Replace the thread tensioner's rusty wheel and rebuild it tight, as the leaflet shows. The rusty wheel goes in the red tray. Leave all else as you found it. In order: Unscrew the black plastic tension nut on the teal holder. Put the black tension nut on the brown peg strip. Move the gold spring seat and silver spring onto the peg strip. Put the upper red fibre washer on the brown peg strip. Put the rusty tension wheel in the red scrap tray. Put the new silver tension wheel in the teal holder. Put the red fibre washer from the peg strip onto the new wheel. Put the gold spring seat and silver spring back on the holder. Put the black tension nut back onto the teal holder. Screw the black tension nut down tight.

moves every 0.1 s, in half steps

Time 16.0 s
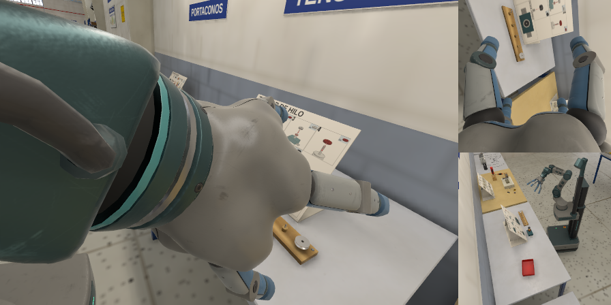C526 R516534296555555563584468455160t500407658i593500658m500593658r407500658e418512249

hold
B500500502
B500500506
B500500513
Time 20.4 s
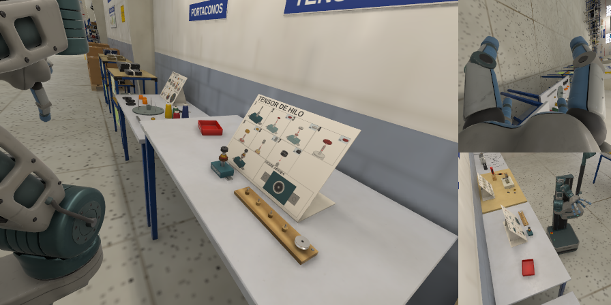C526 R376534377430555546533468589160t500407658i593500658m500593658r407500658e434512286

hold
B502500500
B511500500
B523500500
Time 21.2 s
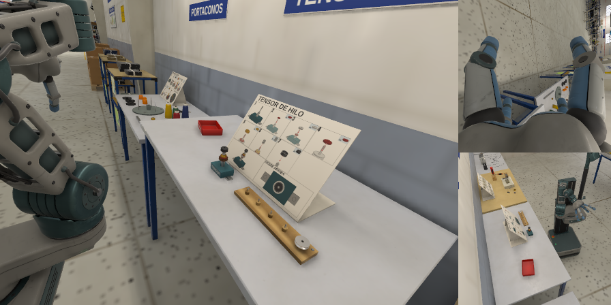C526 R366534399430555546533468589160t500407658i593500658m500593658r407500658e426512305

B563500501
B563500500
B560500500
B554500500
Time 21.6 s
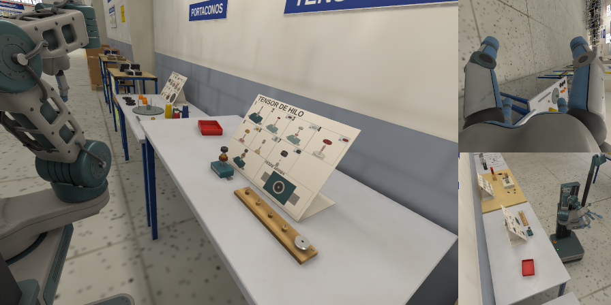C526 R357534421430555545533468589160t500407658i593500658m500593658r407500658e416512330

B546500501
B536500501
B524500500
B511500500
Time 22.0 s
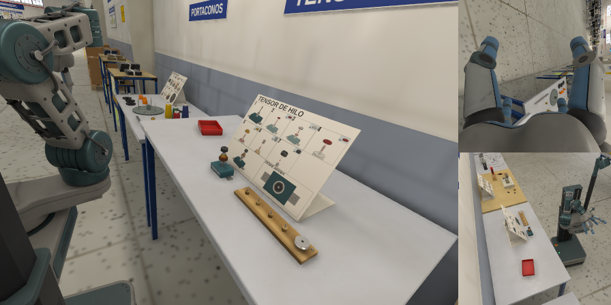C526 R350534437430555545533468589160t500407658i593500658m500593658r407500658e409512345

B502500497
B499500490
B500500481
B500500473
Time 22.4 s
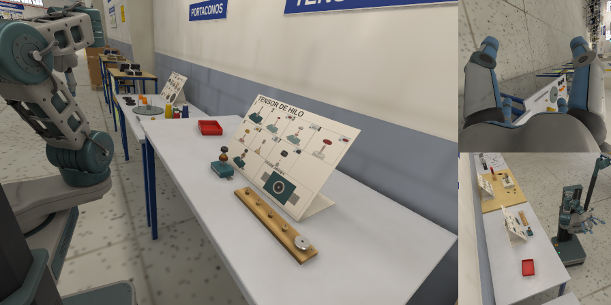C526 R354534438432555548536468588160t500407658i593500658m500593658r407500658e409512345

B500500466
R502500499 B500500459
B500500452
B500500446
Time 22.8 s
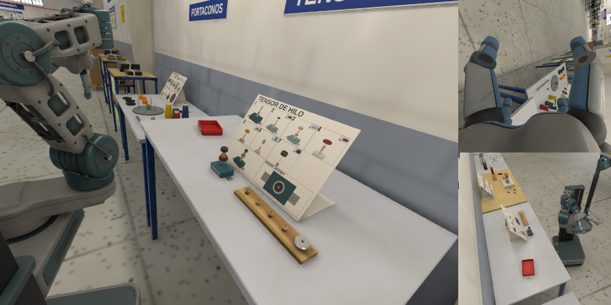C526 R368534441438555557547468582160t500407658i593500658m500593658r407500658e410512342

B500500440
B500500435
B500500430
R502500499 B500500426
